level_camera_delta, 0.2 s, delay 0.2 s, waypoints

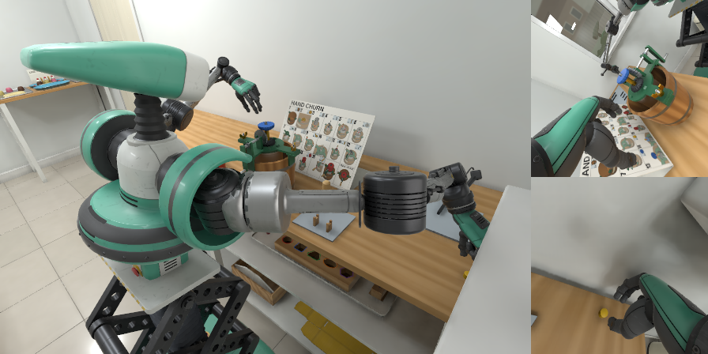R 472 598 525, 0 100 -1, 53 -1 -85, 34, tips 15 23 125, 24 71 125, 6 72 125, -10 41 66, -22 39 60. L -88 392 1199, 37 93 -3, -50 22 84, 76, tips 16 -1 124, 24 -93 126, 6 -92 125, -10 -40 66, -21 -39 60. Base. Camera 669, -5 52 86, 100 9 0

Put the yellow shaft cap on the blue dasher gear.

R499519501500499500500t500500500i499500500m500500500r500500499l501500499 L500499499500501500499t500500500m500500500r500500500l499499499 B500500500
